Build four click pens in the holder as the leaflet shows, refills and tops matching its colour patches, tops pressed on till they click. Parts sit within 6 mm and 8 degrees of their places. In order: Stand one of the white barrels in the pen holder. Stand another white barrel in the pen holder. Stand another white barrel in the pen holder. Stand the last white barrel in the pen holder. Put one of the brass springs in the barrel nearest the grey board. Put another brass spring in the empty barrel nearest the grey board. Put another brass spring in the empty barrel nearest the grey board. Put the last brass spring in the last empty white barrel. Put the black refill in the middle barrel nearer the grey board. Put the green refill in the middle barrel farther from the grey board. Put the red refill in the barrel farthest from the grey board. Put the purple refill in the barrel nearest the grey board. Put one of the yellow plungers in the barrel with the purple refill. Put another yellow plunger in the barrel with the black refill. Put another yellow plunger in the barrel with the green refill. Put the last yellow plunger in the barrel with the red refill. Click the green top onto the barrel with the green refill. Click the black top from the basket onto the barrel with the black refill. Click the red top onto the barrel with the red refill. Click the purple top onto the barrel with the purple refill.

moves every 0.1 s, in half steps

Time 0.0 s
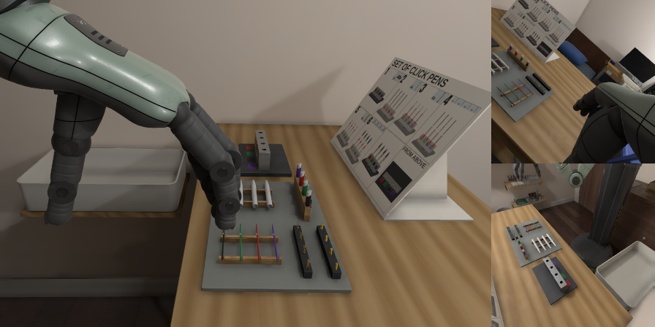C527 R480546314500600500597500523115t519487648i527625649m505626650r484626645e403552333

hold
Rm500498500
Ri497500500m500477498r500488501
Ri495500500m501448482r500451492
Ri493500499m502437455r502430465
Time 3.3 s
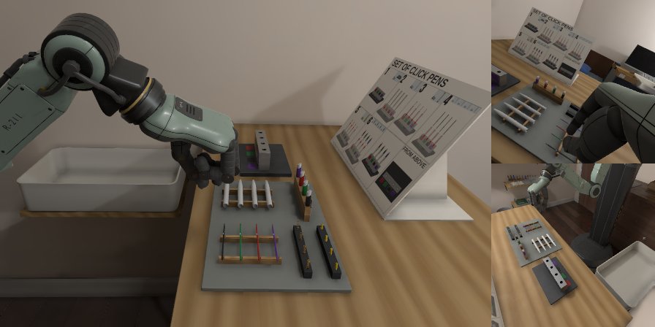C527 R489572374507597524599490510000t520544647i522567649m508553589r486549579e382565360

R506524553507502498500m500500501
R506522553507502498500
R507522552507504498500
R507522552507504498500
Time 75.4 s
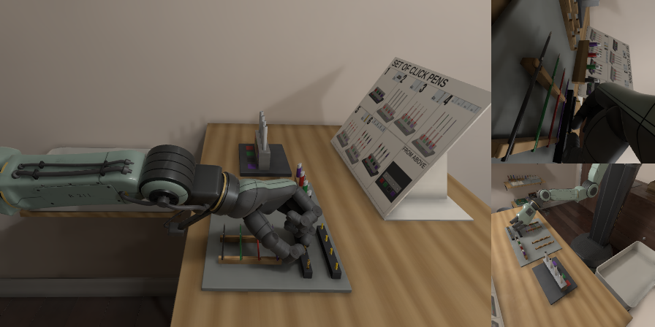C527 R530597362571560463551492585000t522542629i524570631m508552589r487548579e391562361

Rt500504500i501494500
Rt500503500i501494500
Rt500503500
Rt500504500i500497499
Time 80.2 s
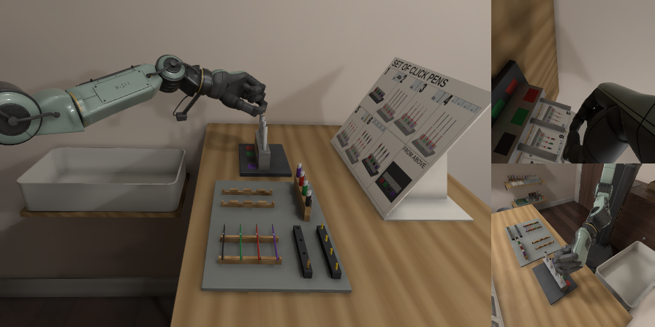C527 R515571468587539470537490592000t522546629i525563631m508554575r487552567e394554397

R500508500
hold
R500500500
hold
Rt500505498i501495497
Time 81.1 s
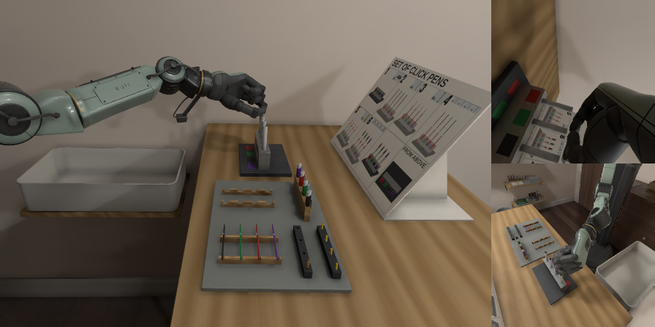C527 R515572468587539470537490592000t522545629i525564631m508554575r487552567e394554397

Rt500496500i499506500m500499505r500498504
Rt500493500i499509500m500498509r500497507
Rt500495500m500499510r500497508
Rt500498500m500500505r500499507
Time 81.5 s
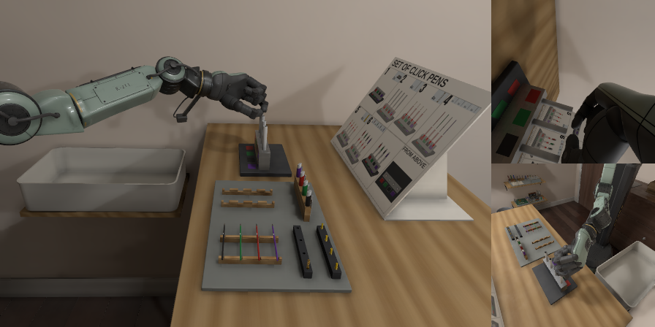C527 R515572468587539470537490592004t522539629i524572631m508552585r487548575e394554397

Rt500501500m500500503r500500505
R501496498i500500499m500500503r500500503
R501480490
R502466476499500502500m500500503r500500501
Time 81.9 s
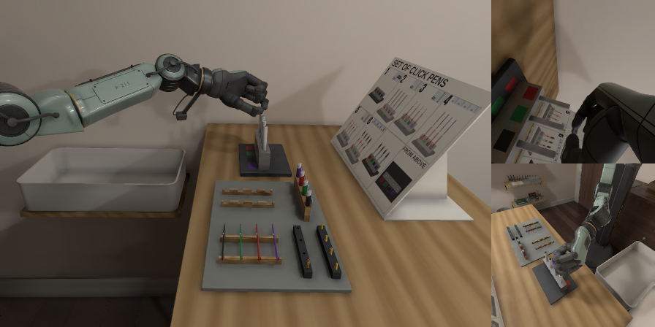C527 R515569467587539470537490593003t522540629i524573630m508552588r487548579e393555397

R509474444501502504500
R513490412503504505500
R517498399503504505500
R517500399502504507500
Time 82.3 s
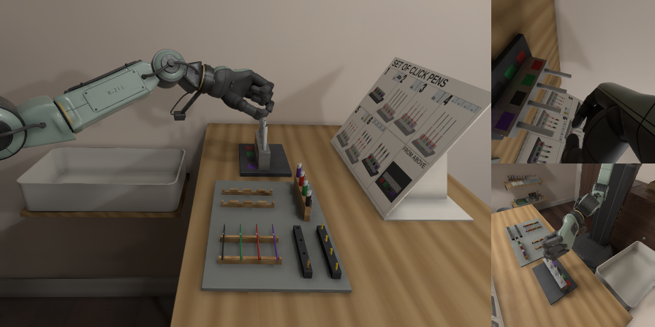C527 R518566448585543469539490592003t522540629i524573630m508552590r487549580e392558389

R514504400502504507500
R514506400503506505500
R516510401501506504500
R516512401501504504500
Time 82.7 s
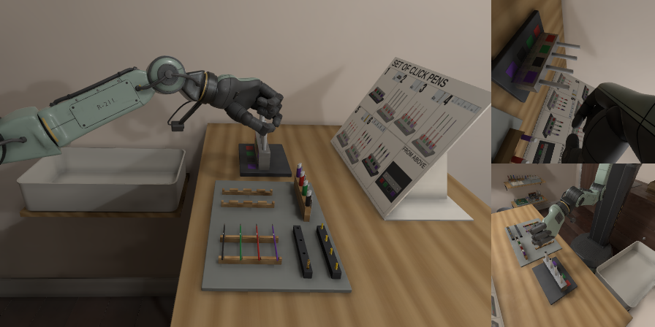C527 R520568426582547467542490590003t522540629i524573630m508552590r487549580e389561380

R516514401503504505500
R514516400502504507500
R514518402500504506500
R516520403501506504500
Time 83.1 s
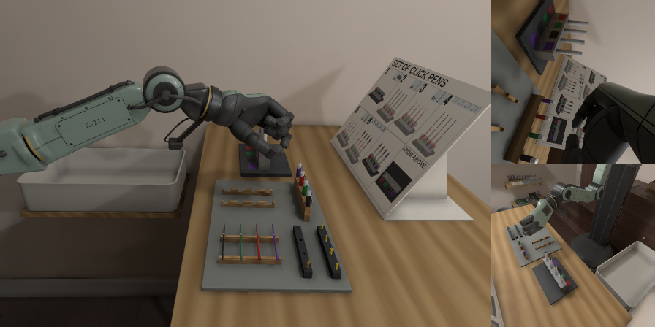C527 R523572404579551466545491589003t522540629i524573630m508552590r487549580e387563372

R516522403503506505500
R514522402502504507500
R514522402500504506500
R514522402501504504500
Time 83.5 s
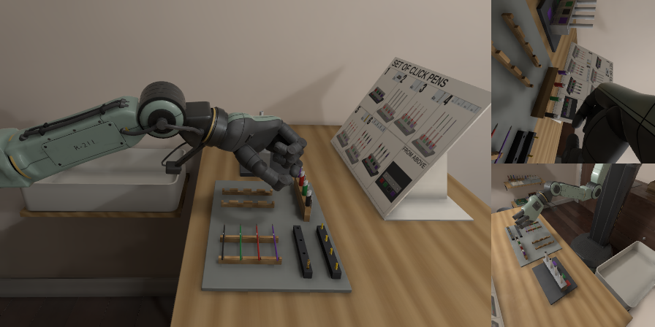C527 R526577383576555465547491588003t522540629i524573630m508552590r487549580e387563367

R516522403503504505500
R515522405502504507500
R514524409500504506500
R513526414501504504500
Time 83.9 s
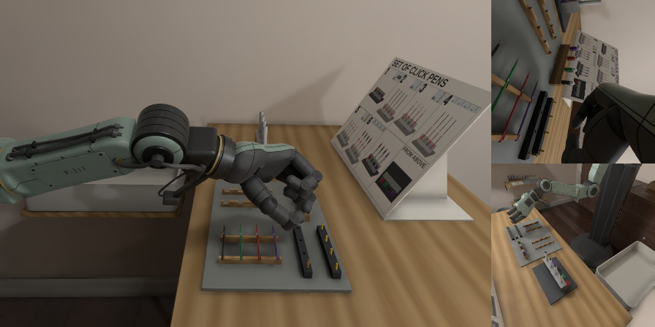C527 R529583362572559464550492586003t522540629i524573630m508552590r487549580e390562361

R509526434501504502500
R506526456501504502500
R501518480
R499506496
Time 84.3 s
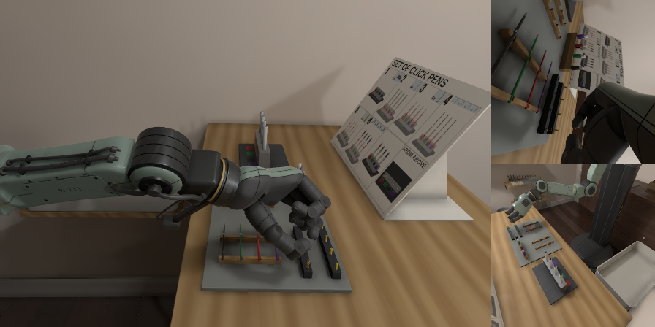C527 R530587354571560463552491585003t522540629i524573630m508552590r487549580e392561358

hold
R500500500
R500502500
R500516500
R500530500
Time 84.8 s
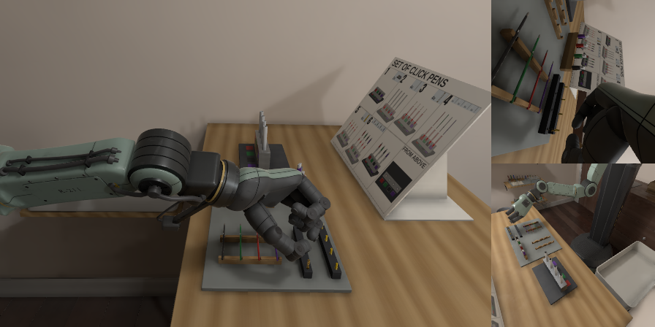C527 R530589354571560463552492585003t522540629i524573630m508552590r487549580e392562358

R501534498
R499530498498500499500
R498526499
R499522502
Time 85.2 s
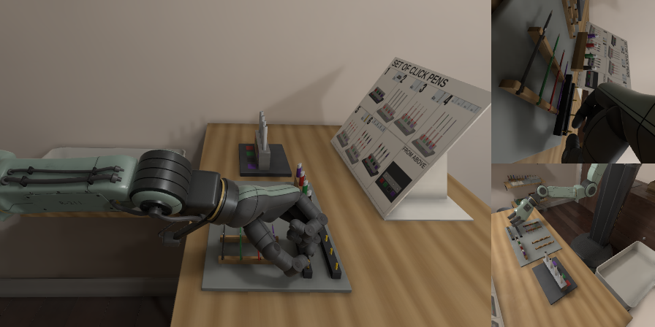C527 R530595353571560462552492585003t522540629i524573630m508552590r487549580e391562358

R500512500
hold
R500500500
hold
Rt500501500i500499500
Rt500505500i500495500
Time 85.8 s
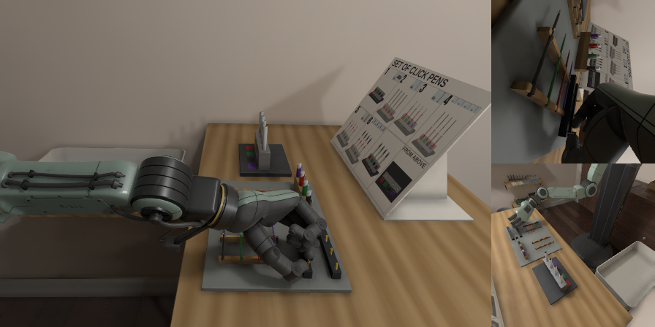C527 R530597353571560462552492585003t522541629i524573630m508552590r487549580e391562358

hold
Rt500504500i500495500
Rt500503500i500495500
Rt500503500i500495500
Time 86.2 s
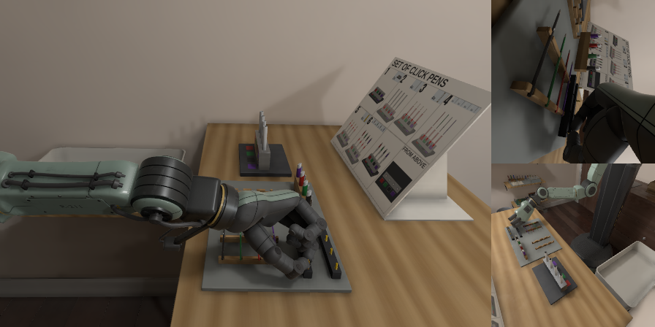C527 R530597353571560462552492585000t522546629i525567631m508552590r487549580e391562358

Rt500503500i500496500
Rt500501500i500499500
R500498500t501501498i501498498m500500499r500500499
R500490500t501503497i501496497m500500497r500500497
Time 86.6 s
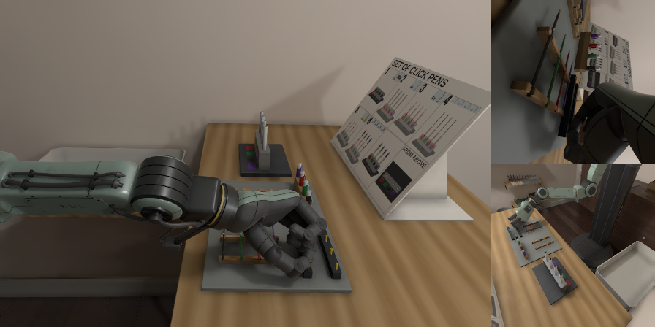C527 R530597353571560462552492585000t522547629i525564631m508552589r487549580e391562358

R500480500t501505497i501494497m500500496r500500496
R500470500m500500496
R500464500m500500496r500500497
R500460500m500500496r500500497
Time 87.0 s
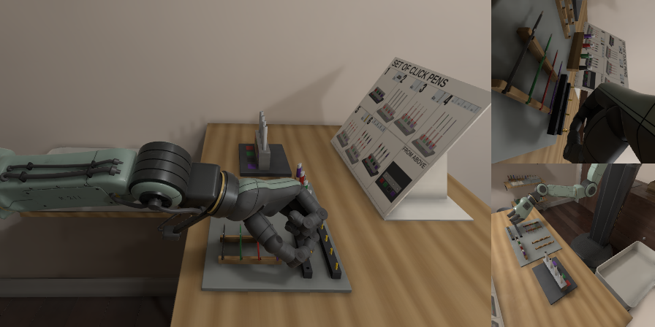C527 R530591353571560462552492585000t522547628i525563631m508552584r487549575e391562358

R500464500m500500496r500500497
R500478500m500500496r500501497
Rm500500496r500501497
R500500500
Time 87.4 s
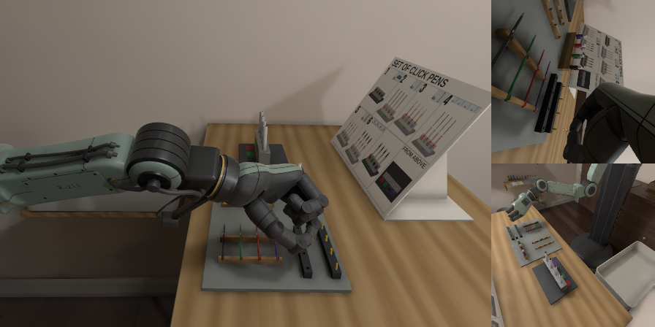C527 R530586353571560462552492585000t522547628i525563631m508552579r487550571e392561358

Rm500501497r500501497
R499498504
R496490530499498498500
R492484562497498495500i501495497m500501499r500501499
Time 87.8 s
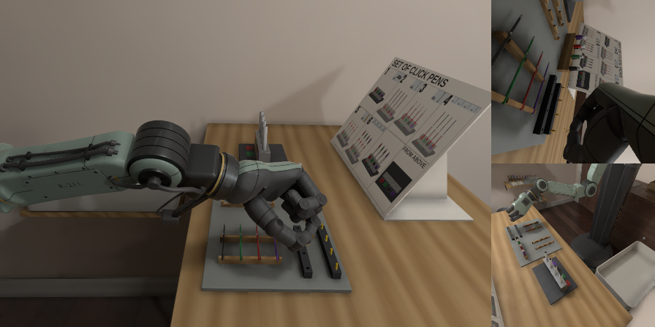C527 R530585356572559463551492586000t522547628i525563631m508553576r487551568e391562359

R487478588496498493500
R486474600496496493500
R485472602496496493500
R486472600496496493500
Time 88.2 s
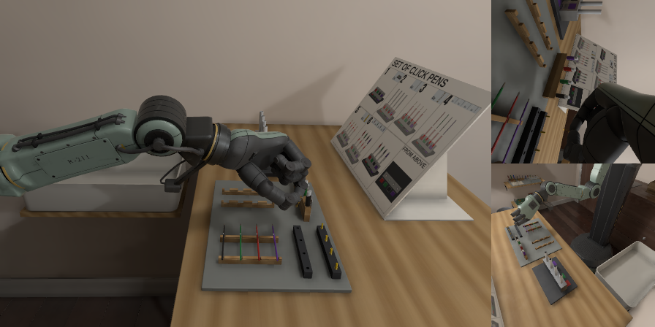C527 R527579377575554462549493587000t522547628i525563631m508554575r487551568e387563365

R485472602496496491500
R485472602496496491500
R485472602496496491500
R485472602496496491500
